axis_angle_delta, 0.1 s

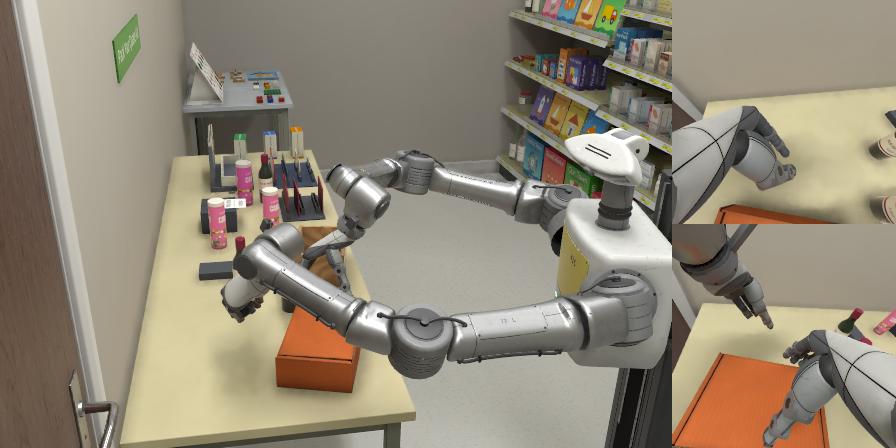R 661 36 151, -4 36 -93, 94 -29 -15, 104, tips 9 -10 133, 25 112 135, 7 113 135, -11 113 131. L 815 78 136, -8 -58 -81, -88 -34 32, 5, tips 16 -36 134, 17 -67 137, 7 -47 80, -11 -44 71. Base. Camera 519 1355 907, 8 -91 -41, -100 -8 -1

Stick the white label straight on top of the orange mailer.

right position: 0.1 0.0 -0.1; rotation: -0.28 0.95 0.11 0.1; thumb: 0.0 0.0 0.0; index: 0.0 0.0 0.0; middle: 0.0 0.0 0.0; ring: -0.1 -0.1 0.0
left position: 0.1 0.0 -0.1; rotation: 0.22 0.96 -0.19 0.1; gripper: 0.5; thumb: 0.0 0.0 0.0; index: 0.0 0.0 0.0; middle: 0.0 0.0 0.0; ring: 0.0 0.0 0.0
base: 2.5 -5.0 4.3
